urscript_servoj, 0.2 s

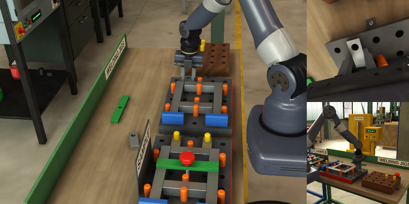R joints 44 46 89 2 42 45, 402 -321 54, 6 -2 -100, -100 1 -6, 29. Torso joints 526. Base. Camera 262 1059 842, 17 -82 -54, -98 -17 -6
servoj([0.7676, 0.8014, 1.5544, 0.0414, 0.7351, 0.7793])
rq_move(187)
set_torso([0.526])
set_base([0.000, 0.000, 0.0000])

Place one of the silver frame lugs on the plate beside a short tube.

servoj([0.7699, 0.8031, 1.5554, 0.0485, 0.7322, 0.7715])
rq_move(209)
